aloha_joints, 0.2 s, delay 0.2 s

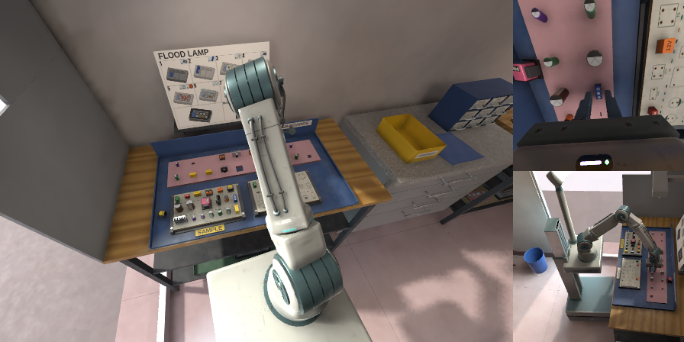R joints -7 45 -27 101 29 42 59, 570 -117 859, -1 0 -100, -100 8 1, 24. Torso joints 525. Base. Head -18 51. Camera -4 127 1531, 60 -19 -78, -31 -95 0
[-0.121, 0.780, -0.478, 1.757, 0.505, 0.736, 1.032, 0.22, 0.525, 0.000, 0.000, 0.000, -0.312, 0.890]

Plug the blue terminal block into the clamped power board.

[-0.115, 0.802, -0.467, 1.758, 0.519, 0.714, 1.032, 0.22, 0.525, 0.000, 0.000, 0.000, -0.310, 0.890]
